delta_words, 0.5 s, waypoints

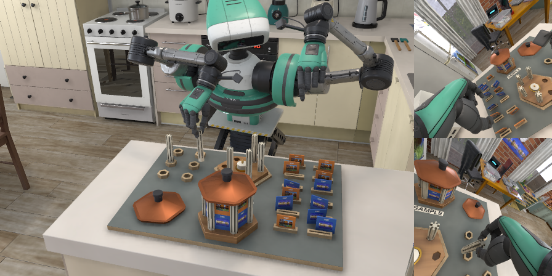R -45 563 1100, 0 100 0, -68 0 -74, 4, tips 14 32 124, 20 58 126, 6 44 64, -10 41 57, -21 41 52. L 262 429 1070, 2 100 0, 32 -1 95, 29, tips 15 -16 124, 15 -77 126, 6 -43 74, -10 -40 66, -22 -39 60. Base. Camera 718, -1 47 88, 100 3 0

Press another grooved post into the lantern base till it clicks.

R right 112 up 1 away 25 cw 5 close 4t506521492i500478490m500501499r499503499l500500500 L right 0 tipaway 0 open 1t500500500i500500500m500500499r500499500l500500500 B500500500
